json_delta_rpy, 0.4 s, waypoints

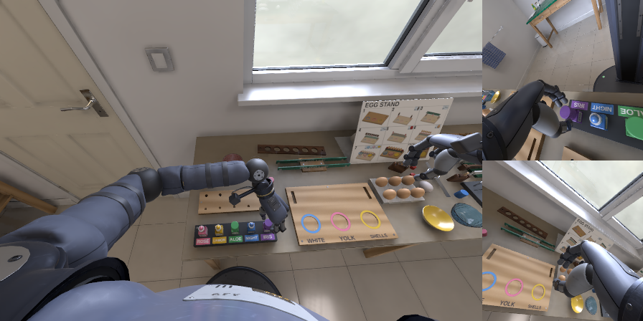R 439 -381 1142, 0 0 -100, 100 0 0, 29, tips 15 25 124, 23 69 125, 6 69 125, -10 40 66, -22 39 59. L 341 -54 875, -1 2 -100, 64 77 1, 33, tips 15 -23 124, 24 -71 125, 6 -71 126, -10 -40 65, -22 -40 58. Base. Head 9 53. Camera 124 11 1505, 60 9 -79, 15 -99 0

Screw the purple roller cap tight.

{"right": {"position": {"x": 0.0, "y": 0.1, "z": 0.1}, "rotation": {"roll": -0.1, "pitch": 0.0, "yaw": 0.0}, "thumb": {"thumb_x": -0.1, "thumb_y": 0.1, "thumb_z": 0.0}, "index": {"index_x": 0.1, "index_y": -0.2, "index_z": -0.2}, "middle": {"middle_x": 0.0, "middle_y": 0.1, "middle_z": 0.0}, "ring": {"ring_x": 0.0, "ring_y": 0.1, "ring_z": -0.4}, "little": {"little_x": 0.2, "little_y": 0.0, "little_z": 0.0}}, "left": {"position": {"x": -0.3, "y": 0.2, "z": -0.5}, "rotation": {"roll": -0.1, "pitch": 0.1, "yaw": 49.6}, "thumb": {"thumb_x": -0.1, "thumb_y": -0.2, "thumb_z": 0.0}, "index": {"index_x": 0.0, "index_y": -0.1, "index_z": 0.0}, "middle": {"middle_x": 0.0, "middle_y": -0.1, "middle_z": 0.0}, "ring": {"ring_x": 0.0, "ring_y": -0.3, "ring_z": 1.4}, "little": {"little_x": 0.3, "little_y": 0.1, "little_z": 0.3}}, "base": {"forward": -0.1, "left": 0.0, "turn_left": 0.0}}
